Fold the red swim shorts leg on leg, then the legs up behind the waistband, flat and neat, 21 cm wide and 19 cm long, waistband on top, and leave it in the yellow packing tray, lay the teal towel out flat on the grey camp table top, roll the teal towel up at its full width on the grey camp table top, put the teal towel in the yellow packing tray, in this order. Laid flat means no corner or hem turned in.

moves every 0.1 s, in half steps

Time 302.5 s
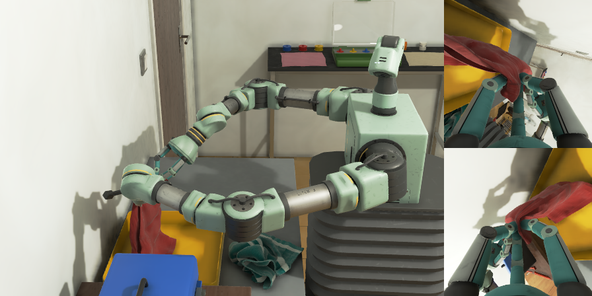C526 R448708621432558454573563472001t500493646i511507648m494501647e527676707 L440708603491558581431437537002t500509647i509495649m492497648e510680526

hold
hold
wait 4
R499500502 L501498502
R495502504501498502500 L496502501499498502500
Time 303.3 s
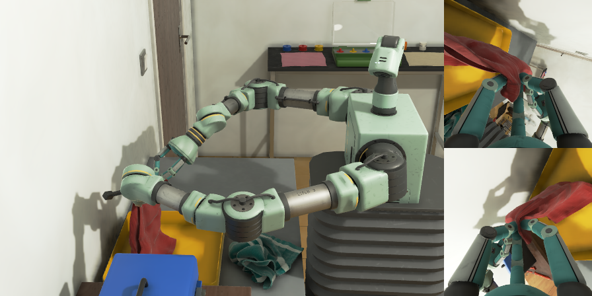C526 R448708621432558454573563472001t500493646i511507648m494501647e527676707 L440708603490558581431437536002t500509647i509495649m492497648e510680526

R488506503502496501500 L492506502499498504500
R483510505503496503500 L488510501501496504500
R478514504503496503500 L484514502501496504500
R478518504502494506500 L482516503501494504500
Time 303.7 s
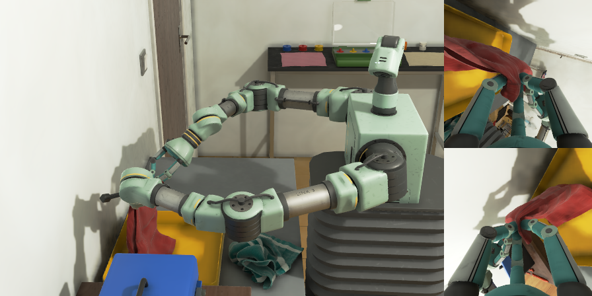C526 R444710622433557453572564475001t500493646i511507648m494501647e527677706 L436710603488557581432436535002t500509647i509495649m492497648e510681528

R478518504502494506500 L484516502502494506500
R481516505502494506500 L486516502502494506500
R483516505501494504500 L490516501502494506500
R486518504501494504500 L492518502502494506500
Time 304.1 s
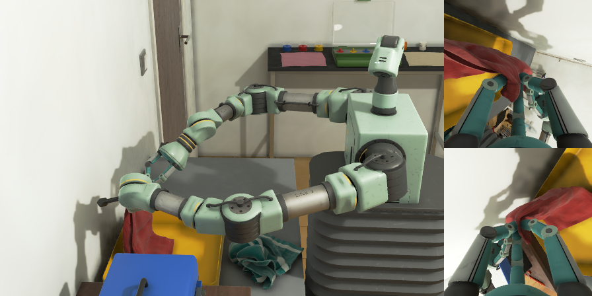C526 R440714622433556451571566478001t500493646i511507648m494501647e526680705 L433714604483556581432433532002t500509647i509495649m492497648e510683529

R488520503501494504500 L494518500502494506500
R490520503502494506500e498510492 L496518501502494506500
R494520502504496505500 L498520501501494504500
R499520502503496503500 L502520501501494504500
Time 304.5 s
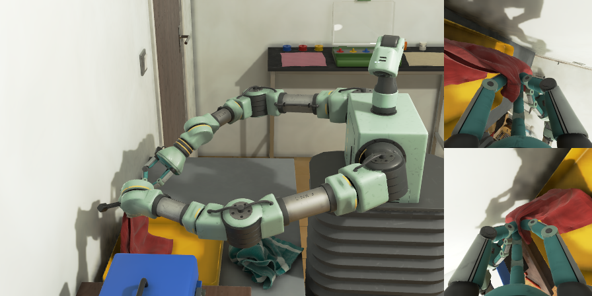C526 R438718623433555450570569481001t500493646i511507648m494501647e526682704 L432718604479555581433431529002t500509647i509495649m492497648e510686529

R502522501502494501500 L504520499499494502500
R502522501499494498500 L508522498498494501500
R504522501501494496500 L508522500498494499500
R506524500501494496500 L511524501497494497500
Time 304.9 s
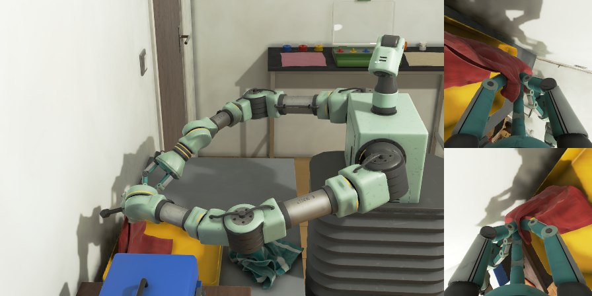C526 R438722623435556448571568484001t500493646i511507648m494501647e526683703 L432722604476555580432432527002t500509647i509495649m492497648e511689527

R509524502501494496500 L513524501497494497500
R509526502501494496500 L515524500497492497500
R509524502501494496500 L516524500497492497500
R508524500501494496500 L516524500497492497500
